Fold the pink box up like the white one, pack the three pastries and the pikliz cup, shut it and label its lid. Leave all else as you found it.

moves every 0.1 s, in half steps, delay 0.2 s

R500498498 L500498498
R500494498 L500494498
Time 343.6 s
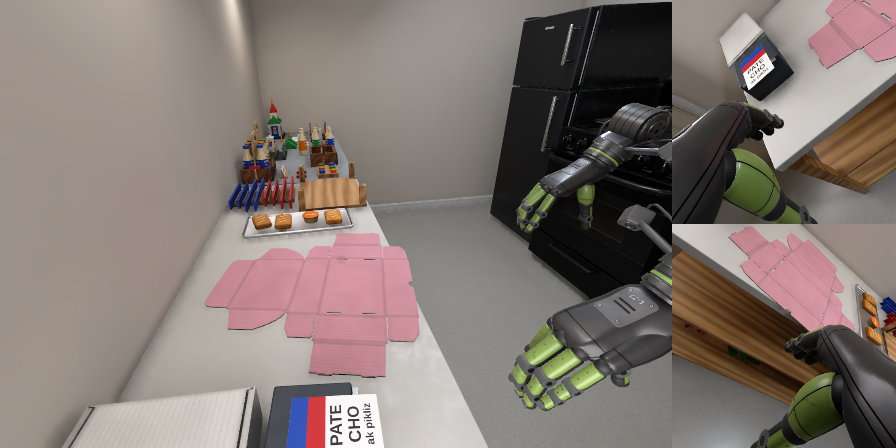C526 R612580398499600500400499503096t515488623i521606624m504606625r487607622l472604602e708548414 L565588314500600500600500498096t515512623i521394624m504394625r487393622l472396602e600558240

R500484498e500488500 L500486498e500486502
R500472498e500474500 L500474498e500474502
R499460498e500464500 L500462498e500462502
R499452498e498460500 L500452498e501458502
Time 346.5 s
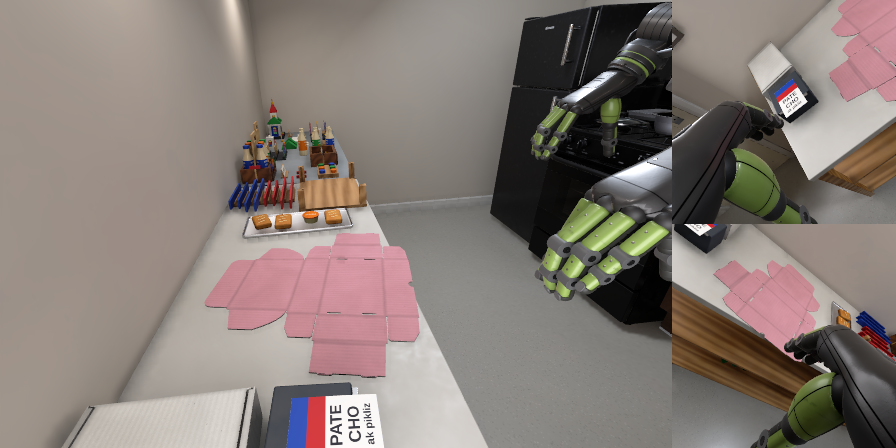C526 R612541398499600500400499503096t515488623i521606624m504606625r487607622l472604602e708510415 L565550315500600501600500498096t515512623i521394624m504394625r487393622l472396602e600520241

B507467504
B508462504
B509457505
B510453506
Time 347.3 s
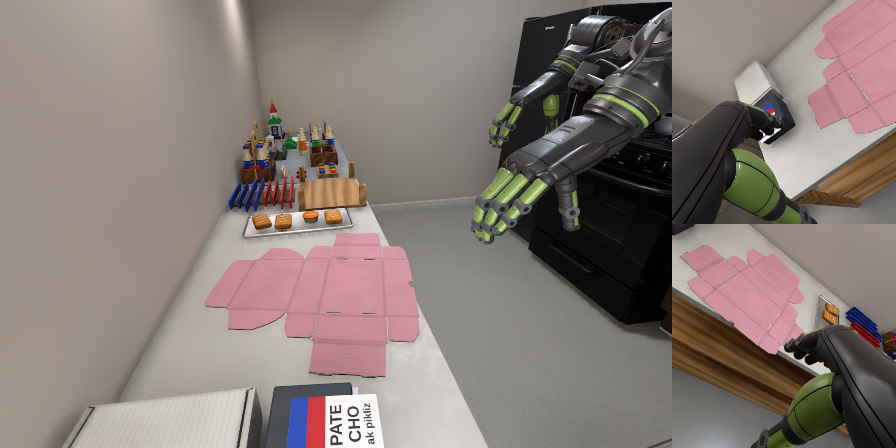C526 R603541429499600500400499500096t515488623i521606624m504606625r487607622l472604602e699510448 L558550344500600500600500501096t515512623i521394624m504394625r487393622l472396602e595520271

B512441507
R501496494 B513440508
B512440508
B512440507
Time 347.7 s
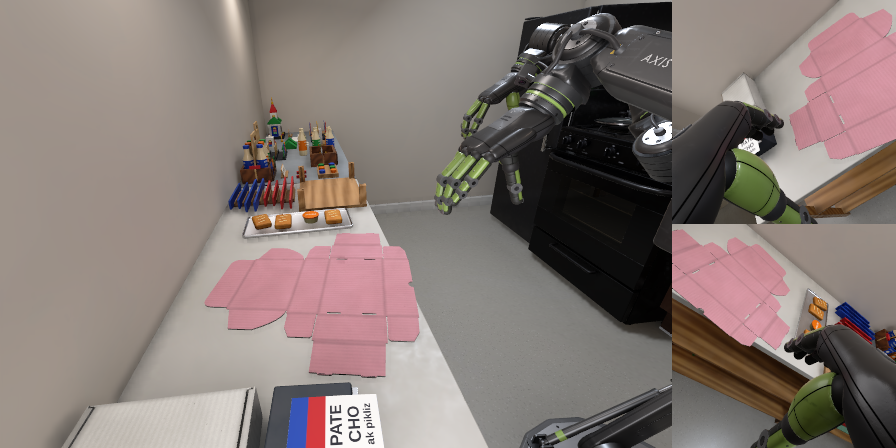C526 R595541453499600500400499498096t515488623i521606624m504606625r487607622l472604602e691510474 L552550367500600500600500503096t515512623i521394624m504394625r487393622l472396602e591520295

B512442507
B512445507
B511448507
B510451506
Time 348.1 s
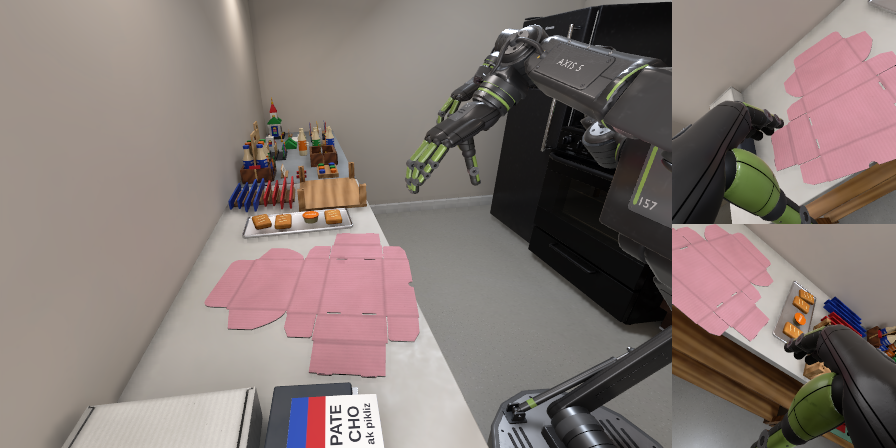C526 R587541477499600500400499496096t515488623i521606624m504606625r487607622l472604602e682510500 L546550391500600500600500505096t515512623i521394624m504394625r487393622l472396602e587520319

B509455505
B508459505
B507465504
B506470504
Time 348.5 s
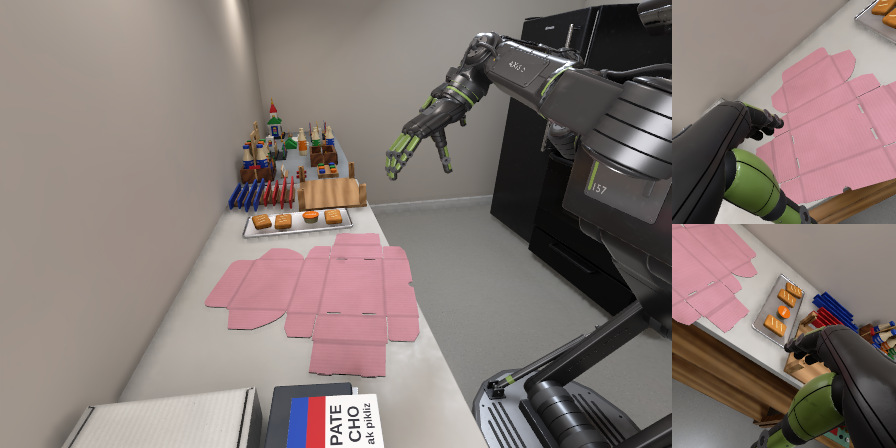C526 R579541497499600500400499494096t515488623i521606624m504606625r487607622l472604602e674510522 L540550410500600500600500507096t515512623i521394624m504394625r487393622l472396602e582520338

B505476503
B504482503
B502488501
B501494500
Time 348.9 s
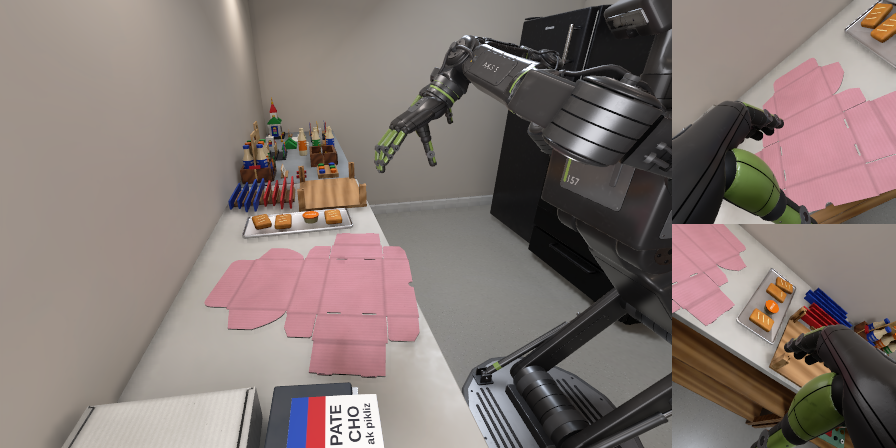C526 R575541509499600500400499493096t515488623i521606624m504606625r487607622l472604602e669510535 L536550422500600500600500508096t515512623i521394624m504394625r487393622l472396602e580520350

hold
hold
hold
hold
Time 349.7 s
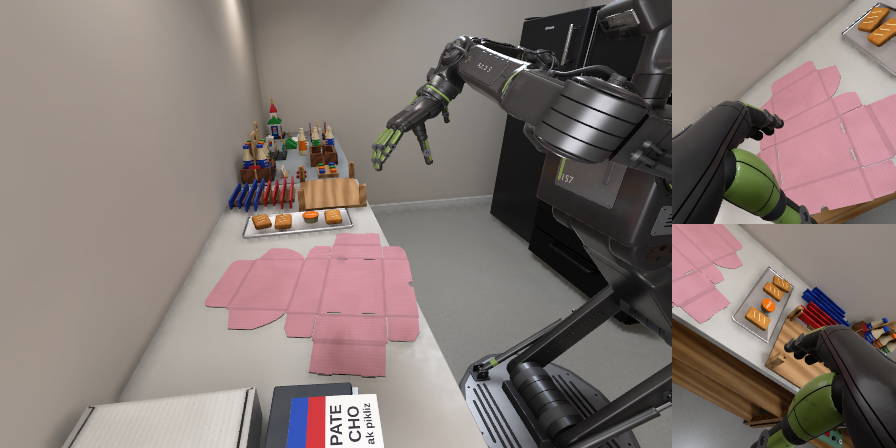C526 R574541512499600500400499493096t515488623i521606624m504606625r487607622l472604602e668510538 L536550425500600500600500508096t515512623i521394624m504394625r487393622l472396602e579520354

R495506505492504500500e492524515
R491512510490504500500e486538523
R486520513486504499500e481544526
R481526512484506498500e477550527
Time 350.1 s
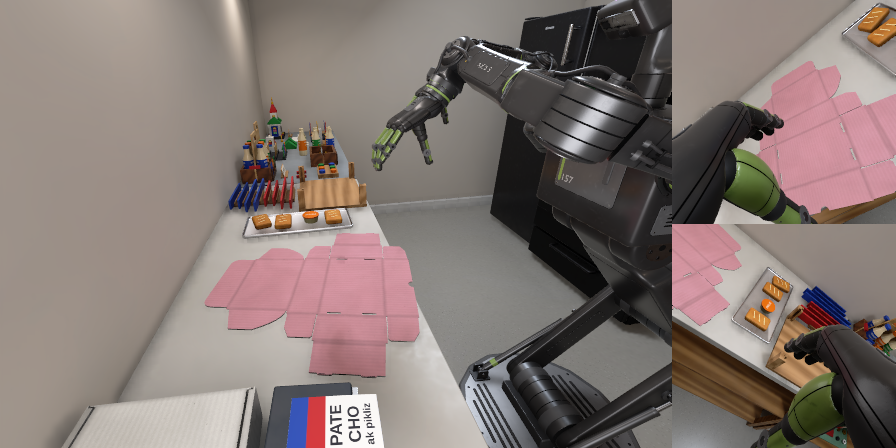C526 R573542513499600497400499494096t515488623i521606624m504606625r487607622l472604602e667512540 L536550424500600500600500508096t515512623i521394624m504394625r487393622l472396602e579520354

R475530508482506498500e468558529
R469536501480504497500e460564529
R462540495481502495500e450566527
R454546485481500493500e439564522
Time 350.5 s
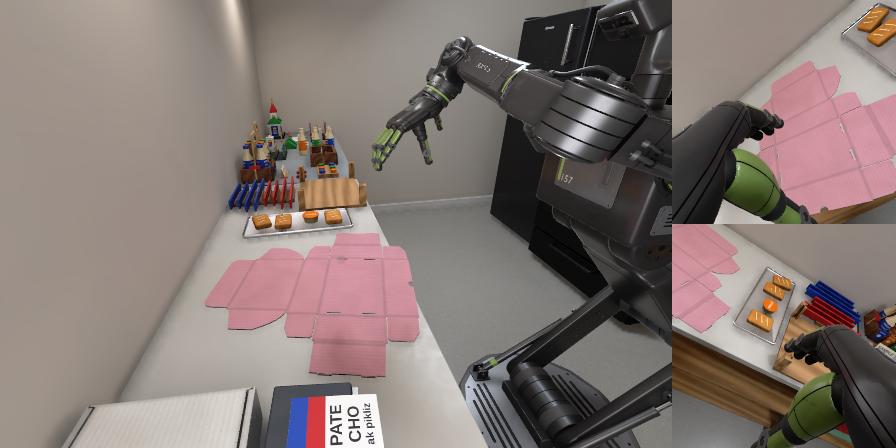C526 R568548516500599484400500498096t515488623i521606624m504606625r487607622l472604602e662523546 L536550425500600500600500508096t515512623i521394624m504394625r487393622l472396602e579520354

R449548473483500492500e424564516
R444546459486498488500e411560511
R439544446491496487500e403550501
R436540435495494488500e397542491
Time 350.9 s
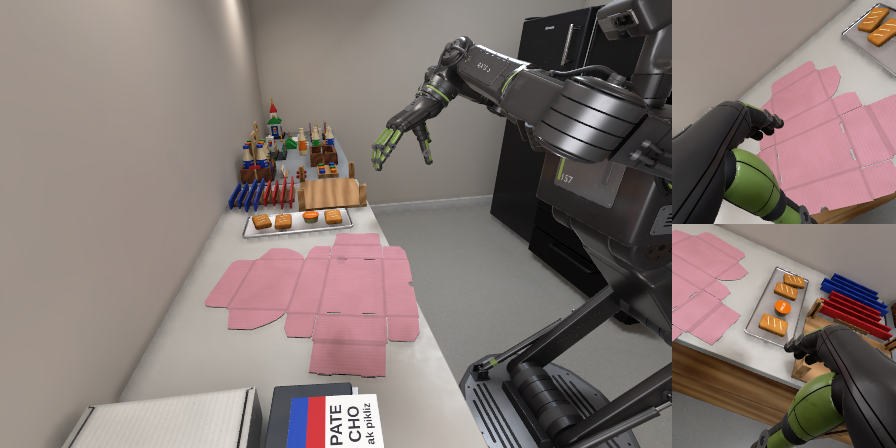C526 R559558513505595469400505499096t515488623i521606624m504606625r487607622l472604602e648537550 L536550425500600500600500508096t515512623i521394624m504394625r487393622l472396602e579520354

R438536425500492490500e393528482 Le499500504
R440528419507490489500e394512472 L503498497e499502504
R443516414513490491500e392498463 Le501500504
R447512413518492494500e398488456 Le501496504
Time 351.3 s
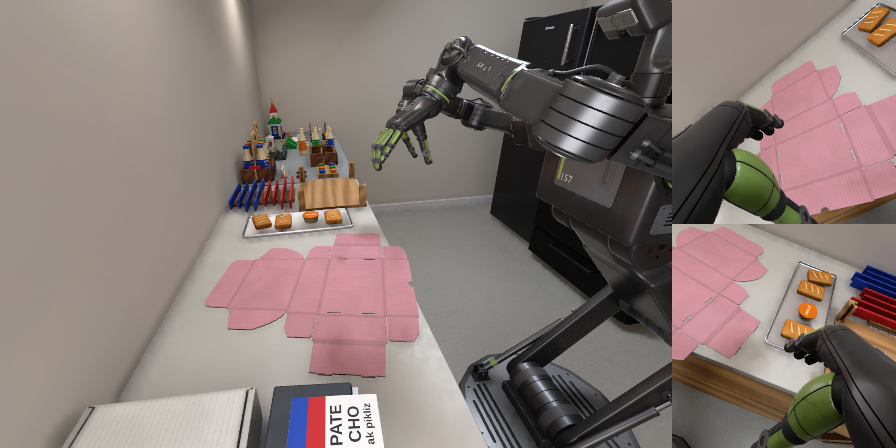C526 R545568499516592465401515494096t515488623i521606624m504606625r487607622l472604602e625547549 L535550424500600500600500508096t515512623i521394624m504394625r487393622l472396602e579520354

R453504416523492498500e406474448
R458498420527494500500e413462443
R462492427528496503500e422458440
R466486436530496505500e433454438
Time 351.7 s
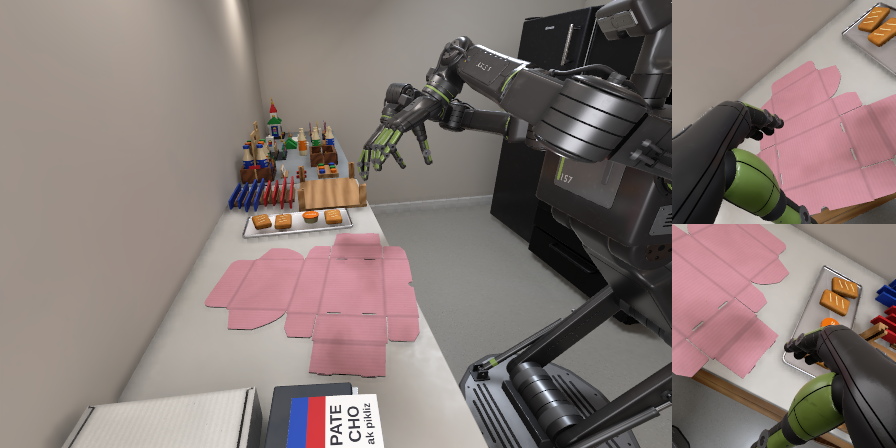C526 R533572481523595479403522489096t515488623i521606624m504606625r487607622l472604602e602544539 L536550424500600500600500508096t515512623i521394624m504394625r487393622l472396602e579520354

R471480443529498507500e446452441
R475478453529500509500e455452441
R479476460526500511500e465458448
R483476469522502512500e474462454
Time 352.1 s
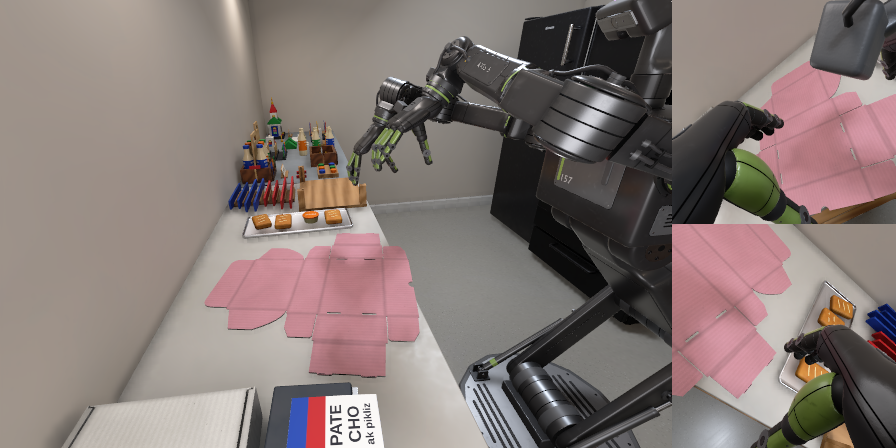C526 R525569468521598500403521491096t515488623i521606624m504606625r487607622l472604602e588534525 L536550424500600500600500508096t515512623i521394624m504394625r487393622l472396602e579520354

R485478476520502511500e481466460
R490480481517502508500e487472468
R493484486511500505500e491482477
R496490491507500504500e495488486
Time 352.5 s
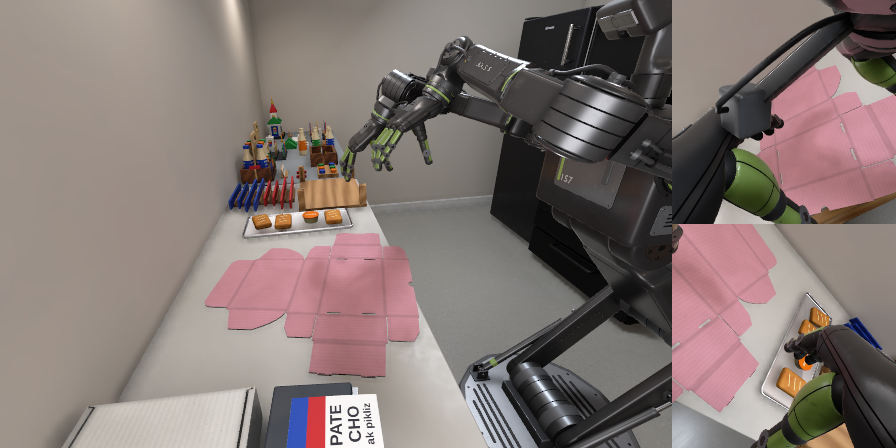C526 R520565461514597517401515496096t515488623i521606624m504606625r487607622l472604602e582525515 L536550424500600500600500508096t515512623i521394624m504394625r487393622l472396602e579520354

hold
hold
hold
hold
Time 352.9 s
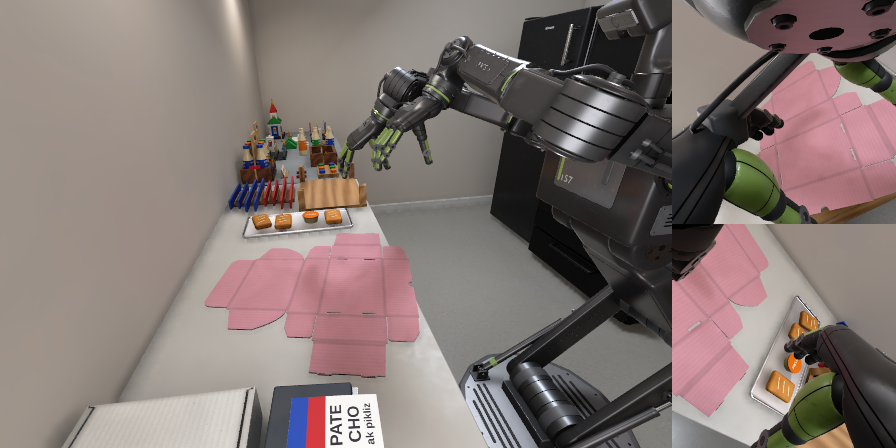C526 R518563460511597523401512497096t515488623i521606624m504606625r487607622l472604602e581522512 L536550424500600500600500508096t515512623i521394624m504394625r487393622l472396602e579520354

hold
hold
R505496497
R505494495
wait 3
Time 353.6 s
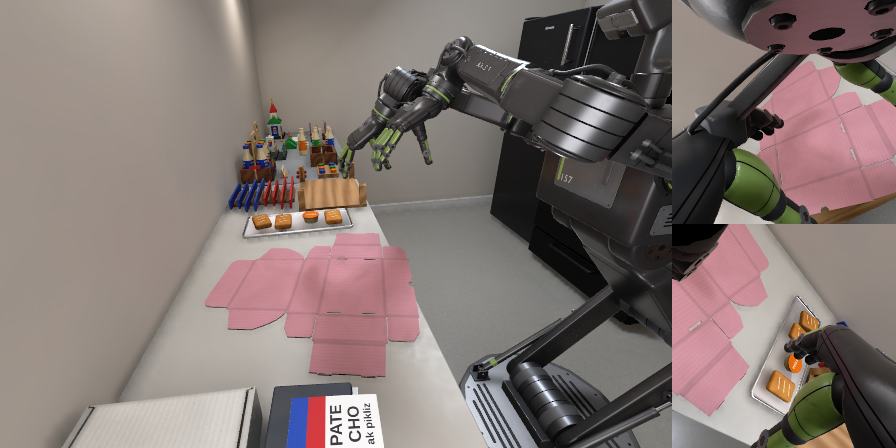C526 R519563460511597523401512497096t515488623i521606624m504606625r487607622l472604602e581522512 L536550424500600500600500508096t515512623i521394624m504394625r487393622l472396602e579520354

R496514499 L488514474498504500500
R492530500 L471534450494508499500
R488538499 L459546432495510497500
R488538499 L456548427495510497500
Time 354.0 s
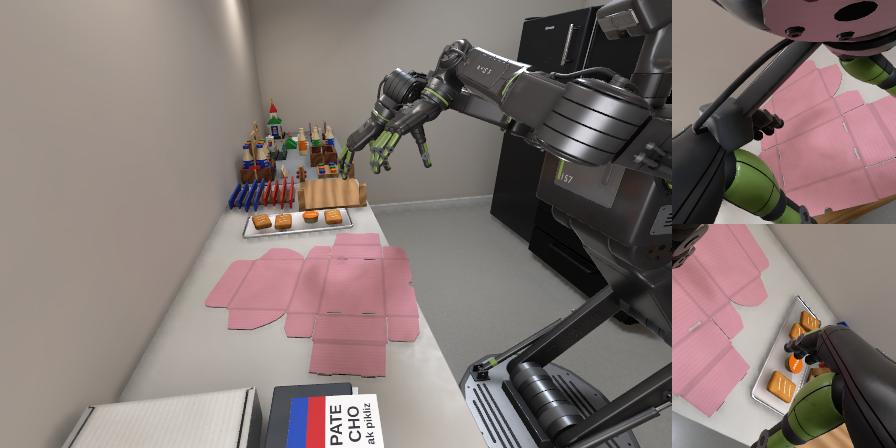C526 R518565460511597523401512497096t515488623i521606624m504606625r487607622l472604602e580522512 L534552421500600499600500506096t515512623i521394624m504394625r487393622l472396602e579521352

R488542499 L456548427492510498500
R487544501 L458550430492510498500
R487546501 L458550430492510498500
R485546501 L456550427493512496500
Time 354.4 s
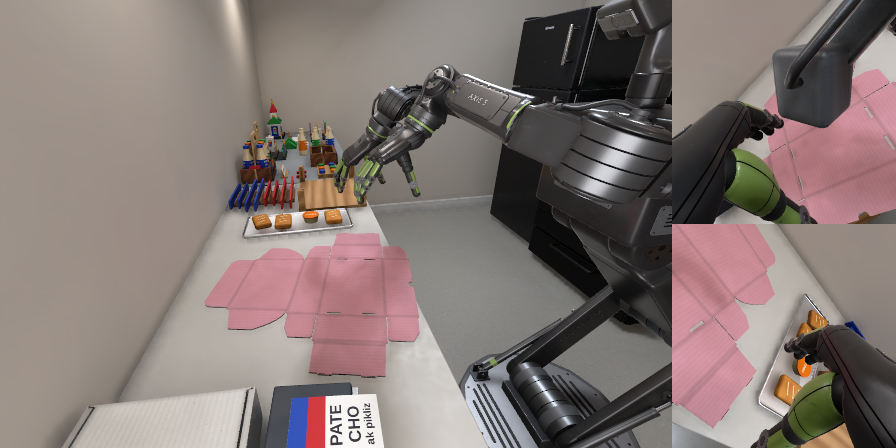C526 R515574460512597523401513497096t515488623i521606624m504606625r487607622l472604602e579527511 L524563405503600493600497499096t515512623i521394624m504394625r487393622l472396602e579528341

R485546501e493518494 L456548427493512496500
R485546501e494516492 L456550427494510499500e508526467
R485544501 L456550427494510499500e509522473
R485544501 L456548427492510498500
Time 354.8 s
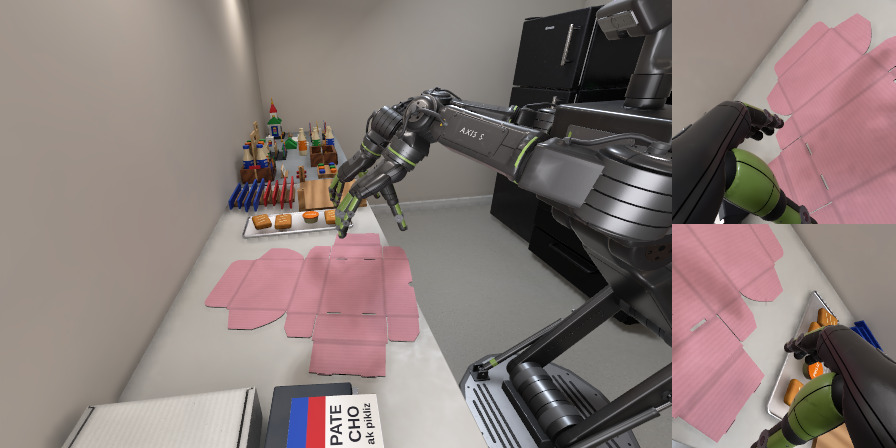C526 R511585460512597523401513497096t515488623i521606624m504606625r487607622l472604602e577531510 L514575389505599487599494490096t515512623i521394624m504394625r487393622l472396602e581536332

R487544501 L456550429492512498500
R487540501 L456550429492512498500
R487540501 L458550430492510498500
R487540501 L459550434494510499500
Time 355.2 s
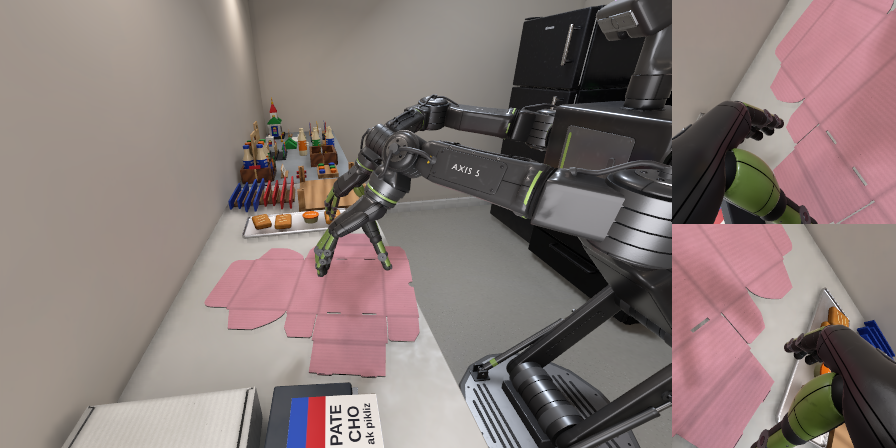C526 R507595461512597523401513497096t515488623i521606624m504606625r487607622l472604602e575536509 L504587373506598481598491482096t515512623i521394624m504394625r487393622l472396602e582541327

R489534501 L460558445494508499500
R491530502 L462562462496506501500
R491528502 L470560480498504501500
R492526500e496510491 L477552492
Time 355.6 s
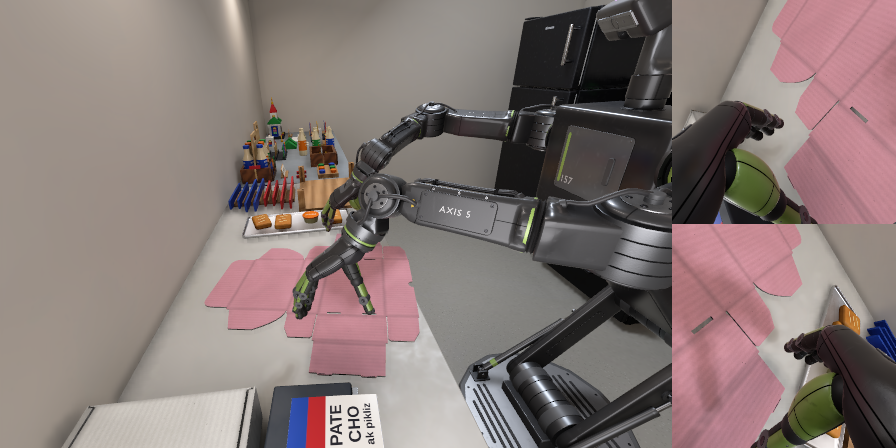C526 R504604461512597523401512497096t515488623i521606624m504606625r487607622l472604602e574541507 L495599359507597476596488476096t515512623i521394624m504394625r487393622l472396602e582548327

R496514501e498502493 L490530500
L500508500
hold
hold
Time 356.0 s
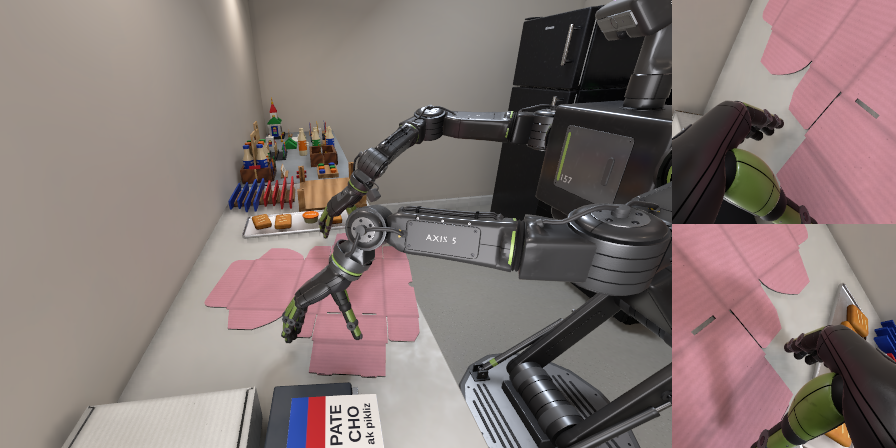C526 R502609461511597523401512497096t515488623i521606624m504606625r487607622l472604602e573543506 L490609358506597476596488475096t515512623i521394624m504394625r487393622l472396602e580553332

hold
hold
L502496500
R502498500 L504494501
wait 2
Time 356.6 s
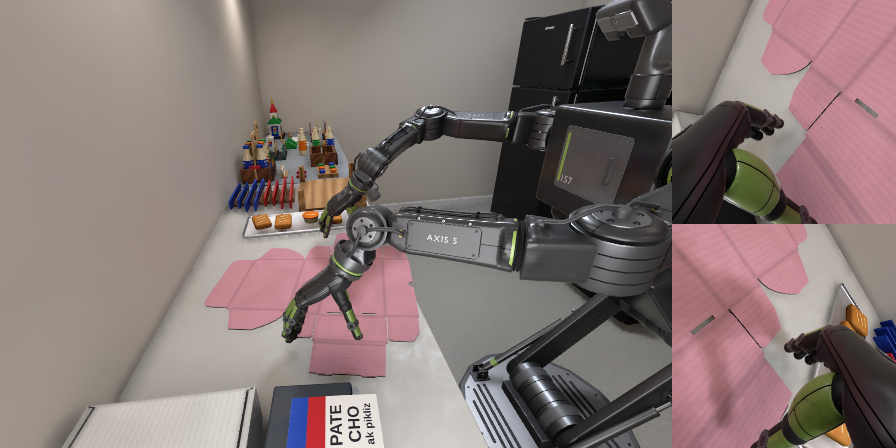C526 R502609461511597523401512497096t515488623i521606624m504606625r487607622l472604602e573543506 L490609358506597475596488475096t515512623i521394624m504394625r487393622l472396602e580553332

R502498500
hold
R503506503 L505508495
R504522507 L513522491
R504530507 L513532489
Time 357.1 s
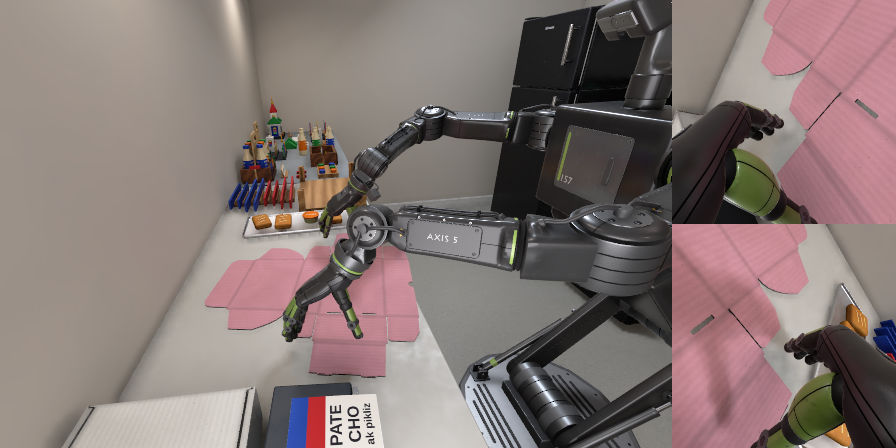C526 R502609461511597523401512497096t515488623i521606624m504606625r487607622l472604602e573543506 L491608358506597476596488475096t515512623i521394624m504394625r487393622l472396602e580553332

R503526503 L508528494e500506500
R504518499 L504520499e496506507
R504512499 L502508500e496508509
R504514501499498498500 L502506500e496508507
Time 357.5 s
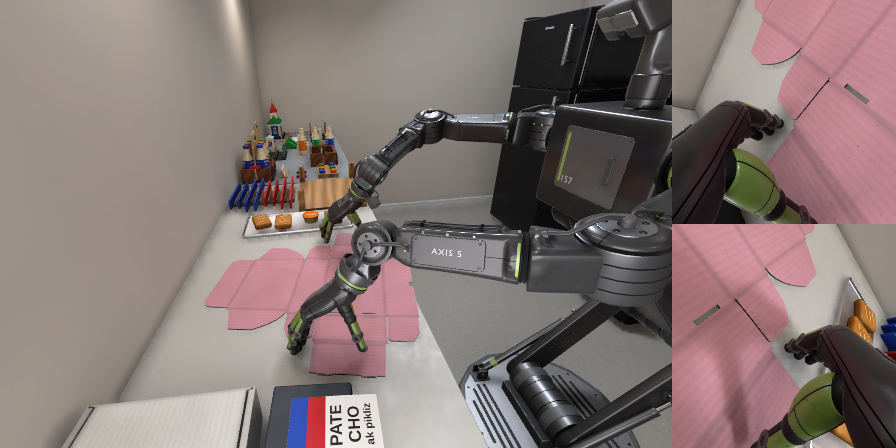C526 R503614463511597523401512497096t515488623i521606624m504606625r487607622l472604602e573546506 L492615356506597475596488475096t515512623i521394624m504394625r487393622l472396602e581556330

R502512500 Le497504505
Ri502500500 L500506500499500498500
Rm502500500
hold
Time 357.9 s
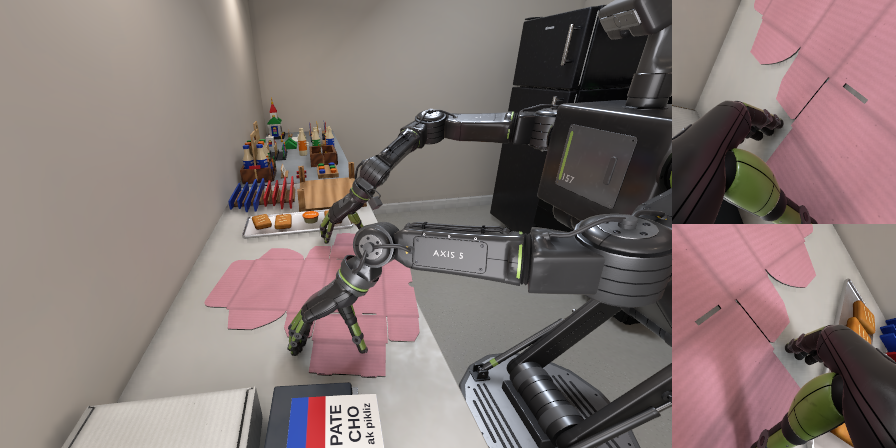C526 R503614463509597523401510497096t515488623i520606624m503606625r487607622l472604602e574546506 L492615356505597476596489475096t515512623i521394624m504394625r487393622l472396602e581556330

R513508499 L513504497
R527504498i503501500m501501501 L528502495
R536498497m501499501 L547500495499496498500
R532498497501496496500i502497501 L567498494499490498500m501502501
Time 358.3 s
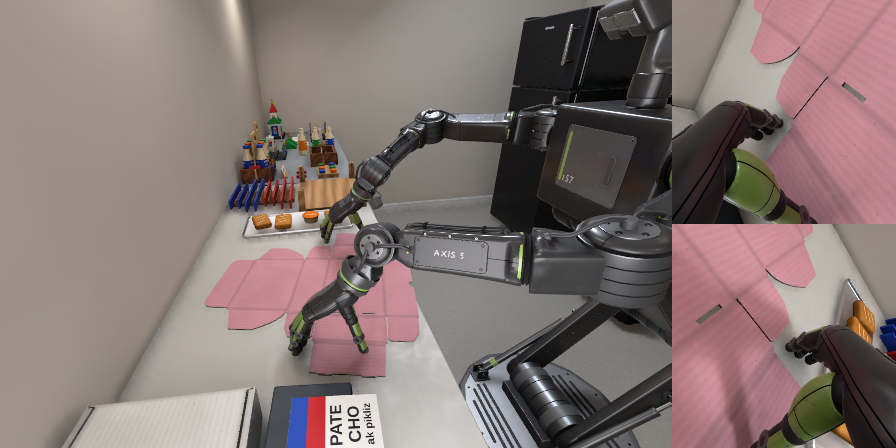C526 R503615462509597523401510497096t515488623i520608623m504609624r487607622l472604602e574546507 L493615356505597475596489475096t515512623i521393624m503392625r487393622l472396602e582556330

R523498499501490496500m501495501 L578498494501486496500
R516498500501486496500i500497501m500496501 L580500495501482496500i501502501m501502501e528492455
R514500501499482496500m500497501 L575500498500482498500
R513500499499478498500 L568500498499484498500
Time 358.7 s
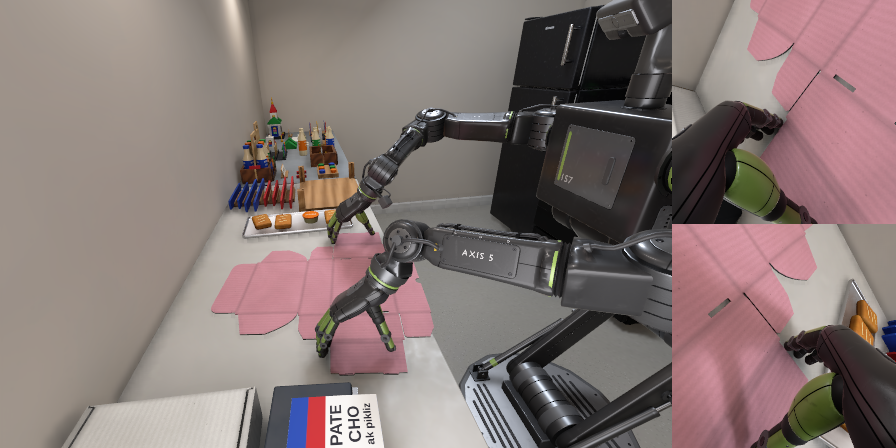C526 R508614462509597524401511492096t515488623i522607624m505607625r487607622l472604602e575546510 L507615355507597476598489483096t515512623i521393624m504392625r487393622l472396602e588556319

R511500499500482498500i500497501 L549502500499488498500m500502500
Ri499498501m500499500 L523502499
hold
L502500499
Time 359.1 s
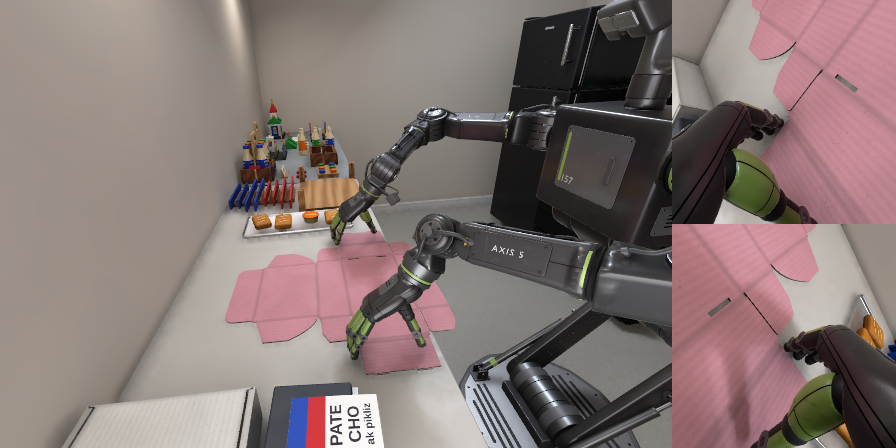C526 R510614462506597525403512480096t515488623i522606624m504605626r487607622l472604602e577546513 L519615356509597476599489493096t515512623i522394624m504394625r487393622l472396602e593555312

R504500501
R504484501500498500500t500511501i500488501m500489499r500488500l500491504 L500486500500500498500t500489501i499506501m500512500r500512500l500509504
R502454499e505476505 L498460501i499501500
R503440495497498503500t500514501i500488500m500489500r500489500l500494503e506472508 L496446509504502501500t500486501m500511500r500511500l500506503
R510454492494494507500t500512500i500490499m500487500r500488500l501492503e509482513 L495454519510504502500t500488500m500512500r500512500l501508503
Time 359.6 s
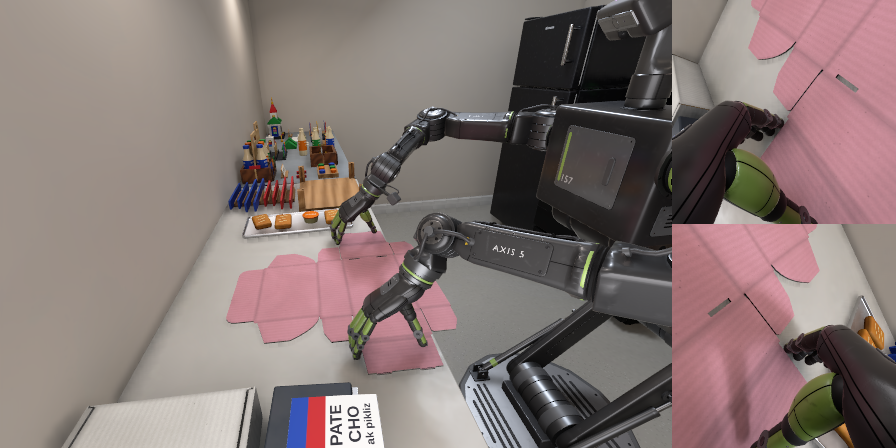C526 R510613462506597525403512479095t515491624i521601626m504602626r488603622l472602604e578545514 L519614355510597477599488493096t515509624i521396625m504398626r488397622l472398604e593555311

R519472488489492512500t500512500i500489500m500488500r500488500l501486503 L494472533516506504500t500488500m500512500r500512500l501514503
R525482483486488515500t500511500i500490500m500489500r500489500l500489502 L490486547521510505500t500494500i500501501m500507500r500507500l500510502
R531488481483486518500t500509500i500495500m500499500l500493500 L489494559527512509500t500492500i500513502m500501500r500499500l500499500
R537488476480484522500t500502500i500497500m500497500r500496500l500497500 L489496563531512510500t500497500i500509501m500504500r500504500l500502500
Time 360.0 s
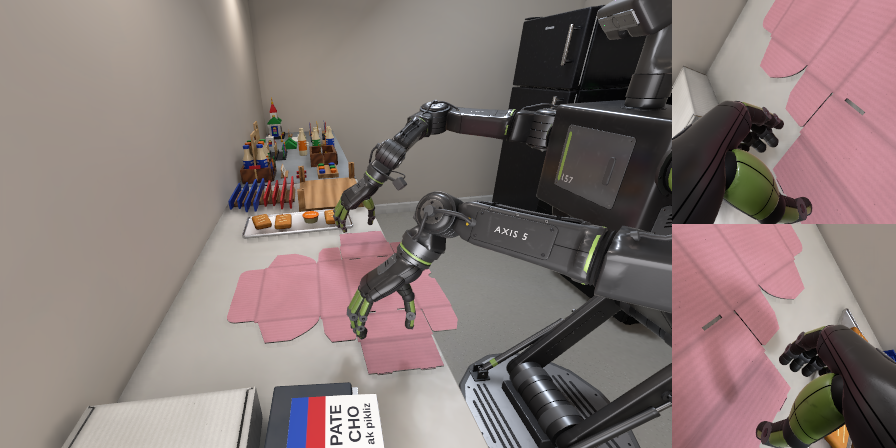C526 R512604460500598520403506475062t515508624i521584625m504585625r488586622l473588609e580541518 L517605360508598483599491490072t515492624i521395624m504415625r488414622l473412609e592552312

R539486475478482523500t500504500i500496500m500497500 L490496567531514510500t500497500i500512500e499518506
R539486475478480523500t501516497i500489499m500493499 L488496567531514510500i500509500e496516509
R539488475478482523500t500504500i500498500m500499500 L488496567531514510500i500511500
R539490475478482523500t500495500i500504500 L488496565533512510500t500499500i500501500m500501500
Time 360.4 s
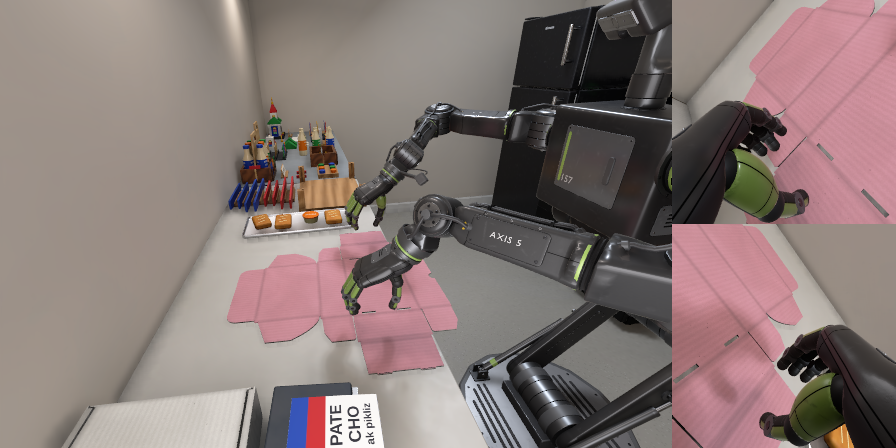C526 R518601455483598505408486464049t515515625i521578625m504579625r488579622l473581609e588544527 L514605374500600504598500479058t515486625i521407626m504419626r488419622l473417609e592555313

R537488474479482526500 L488496565532512512500t501484498i500505500m500505499
R537488474479482526500 L488498567533514510500t499500500m499500500
R537488474480482522500 L487498563531512510500t500504500i500503500
R535490476481484520500 L488498557527512509500t500504500m500498500
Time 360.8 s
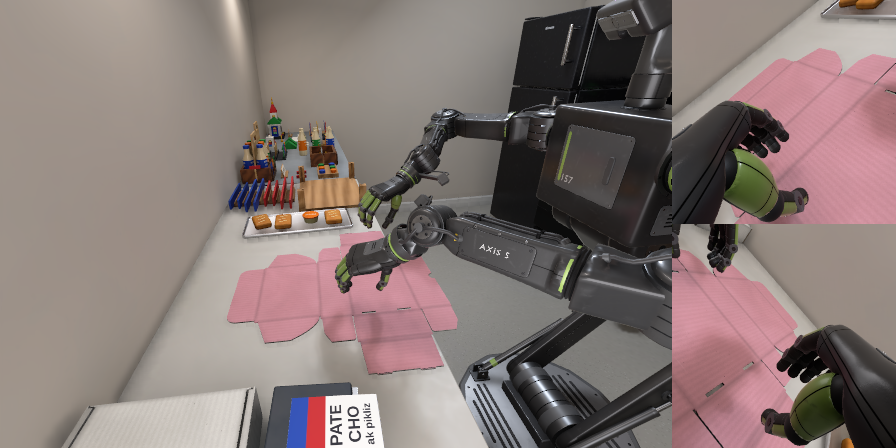C526 R526598449465593487418463456046t515517624i521577625m504578625r488579622l473581609e596550534 L510604390494596527595514471048t515482624i521415626m504422625r488420622l473418609e591561316

R541498469483486518500 L492506548523510508500t500503500i500502500m500499500
R554508458485488517500e512538501 L494516533517506506500
R565518446488490514500 L498530518509504504500
R571528439 L501546506e501520511
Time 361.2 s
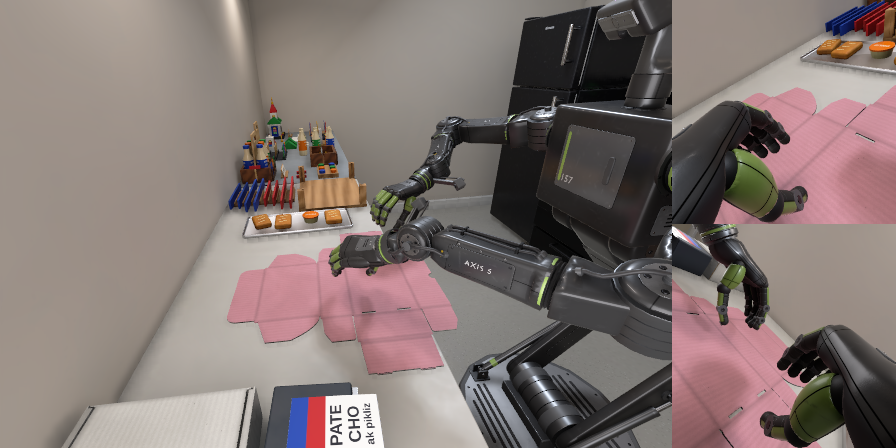C526 R533597443454583469431445453048t515515624i521578625m504578625r488579622l473581609e603558538 L507605403492588546591526467049t515483624i521419626m504421625r488420622l473418609e589568321

R568534441 L502550500502500500500t500501500
R561534445500500500500 L502540499
R543540459 L502526499
R520552476 L504526501
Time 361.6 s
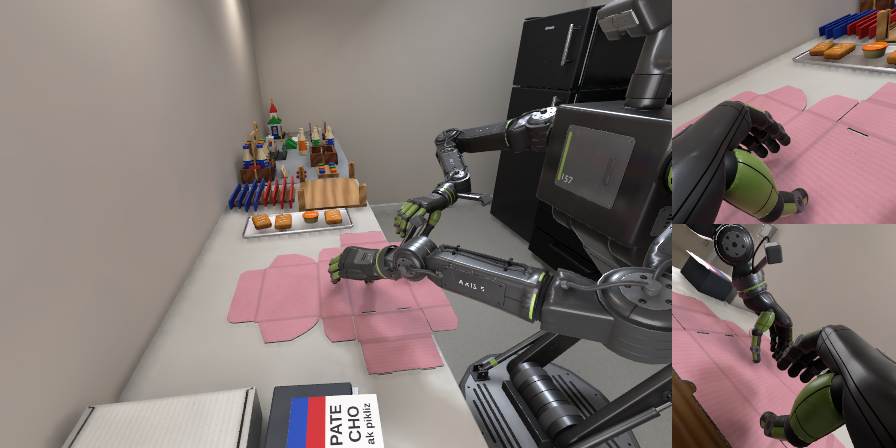C526 R547603431451579463437439453048t515515624i521578625m504578625r488579622l473581609e601568534 L506613406491586550589529466049t516485624i521420626m504421625r488420622l473418609e589573324

R500554490 Lt496503501
R488546497e500520490 Lt495504501
R474530498e492506490 Lt494505501
R461510499e487496493
